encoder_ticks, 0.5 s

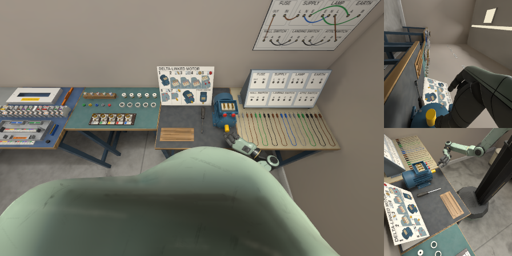R joints 45 13 67 83 -109 -151, 525 -99 127, 74 51 -44, -28 82 50, 47, tips 20 11 149, 19 102 150, 8 52 90, -13 48 80. Torso joints 752. Base. Camera 92 20 914, 46 15 -88, 31 -95 0
2561,2191,2813,2996,808,334,47,20,11,149,19,102,150,8,52,90,-13,48,80,752,0,0,2048

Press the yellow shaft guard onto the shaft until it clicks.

2577,2174,2871,3013,786,377,47,20,11,149,19,102,150,8,52,90,-13,49,79,752,0,0,2048
